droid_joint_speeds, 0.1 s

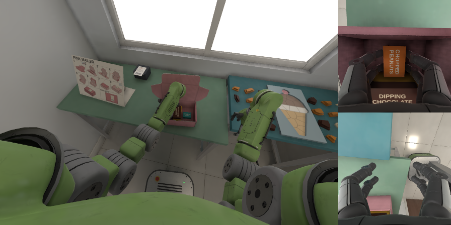R joints 25 -24 84 51 124 143 -81, 439 -362 924, 0 0 -100, -100 0 0, 81, tips 19 -49 147, 18 48 147, -18 49 147, -18 -49 147. L joints -22 15 36 46 122 128 -26, 550 65 831, -1 23 -97, 100 0 -1, 42, tips 19 28 147, 18 -30 146, -18 -30 146, -18 29 146. Torso joints 725. Base. Head 6 58. Camera 102 6 1557, 53 6 -85, 11 -99 0

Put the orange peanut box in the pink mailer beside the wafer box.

[0.00, 0.00, 0.00, 0.00, 0.00, 0.00, 0.00, 0.35, 0.000, 0.000, 0.000, 0.000, 0.000, 0.000, 0.000, 0.000, 0.000, 0.000, 0.000, 0.000, 0.01, 0.04, -0.05, -0.02, 0.03, -0.05, 0.03, 0.78, 0.000, 0.000, 0.000, 0.000, 0.000, 0.000, 0.000, 0.000, 0.000, 0.000, 0.000, 0.000, 0.000, 0.000, 0.000, 0.00, 0.00, 0.00]
